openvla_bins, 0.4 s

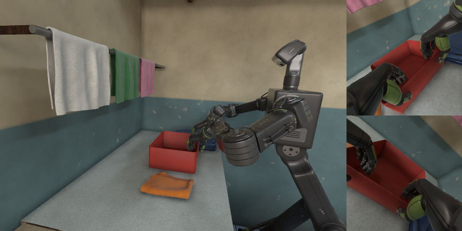R 160 153 1092, -10 98 19, -97 -13 18, 30, tips 15 24 124, 21 69 126, 4 69 125, -13 70 122, -28 71 109. L 132 181 950, 1 87 50, 82 27 -50, 30, tips 15 -24 124, 21 -69 125, 4 -69 125, -12 -70 121, -28 -72 109. Base. Camera 487, 4 -98 -21

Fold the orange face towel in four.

129 108 123 128 128 128 79 128 128 128 128 128 128 128 128 128 128 128 128 128 128 128 129 108 124 128 128 128 80 128 128 128 128 128 128 128 128 128 128 128 128 128 128 128 128 128 128
